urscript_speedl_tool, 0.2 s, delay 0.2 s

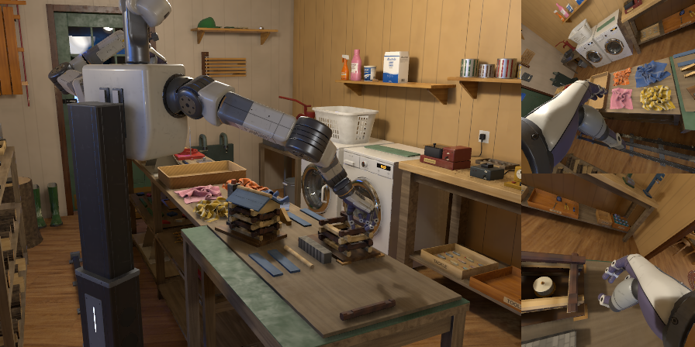R 330 534 1490, 0 98 17, 100 2 -7, 29, tips 15 25 124, 24 69 125, 7 69 125, -10 40 66, -21 39 60. L -428 74 2013, 0 100 0, -58 0 -82, 96, tips 15 12 123, 21 -106 124, 4 -106 125, -13 -107 122, -28 -104 102. Base. Camera 685, 0 23 97, 100 0 0

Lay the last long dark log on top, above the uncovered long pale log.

speedl(in_tool([-0.212, 0.029, -0.008, -0.10, -0.08, 0.67]), a=5) # right
rq_move(178) # right
set_thumb([0.000, 0.000, 0.000]) # right
set_index([0.000, 0.000, 0.000]) # right
set_middle([0.000, 0.000, 0.000]) # right
set_ring([0.000, 0.000, 0.000]) # right
set_little([0.000, 0.000, 0.000]) # right
speedl(in_tool([0.000, 0.000, 0.000, 0.00, 0.00, 0.00]), a=5) # left
rq_move(0) # left
set_thumb([0.000, 0.000, 0.000]) # left
set_index([0.000, 0.000, 0.000]) # left
set_middle([0.000, 0.000, 0.000]) # left
set_ring([0.000, 0.000, 0.000]) # left
set_little([0.000, 0.000, 0.000]) # left
set_base([0.000, 0.000, 0.00])
